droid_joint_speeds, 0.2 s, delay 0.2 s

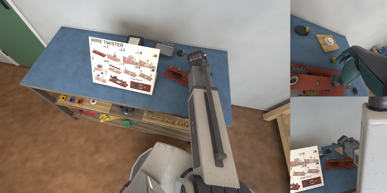R joints -28 82 105 -31 -58 55, 672 254 925, 0 -2 -100, 96 -29 0, 42, tips 15 18 122, 24 76 123, 6 76 123, -8 31 78, -18 32 70. Torso joints 703. Base. Head 34 63. Camera 6 208 1663, 37 26 -89, 57 -82 0

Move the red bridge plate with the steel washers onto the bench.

[-0.06, 0.00, -0.048, 0.31, 0.20, -0.62, 0.55, 0.000, 0.000, 0.000, 0.000, 0.000, 0.000, 0.000, 0.000, 0.000, 0.000, 0.000, 0.000, 0.000, 0.000, 0.000, 0.000, 0.000, 0.000, 0.00, 0.00, 0.00]
